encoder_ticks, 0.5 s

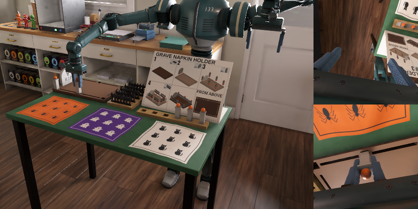R joints 70 64 -89 59 91 -71 -6, 471 -547 71, -1 -1 -100, 1 -100 1, 25. L joints -15 116 27 110 117 -90 29, 374 371 373, 0 0 -100, 0 -100 0, 110. Torso joints 458. Base. Camera 1599 457 634, -82 -38 -42, -43 90 2
2839,2777,1032,2718,3085,1241,1978,25,1883,3373,2350,3297,3384,1019,2383,110,458,0,0,2048

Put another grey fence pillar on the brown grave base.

2826,2768,1033,2706,3087,1255,1974,0,1883,3372,2350,3298,3384,1019,2383,110,458,0,0,2048
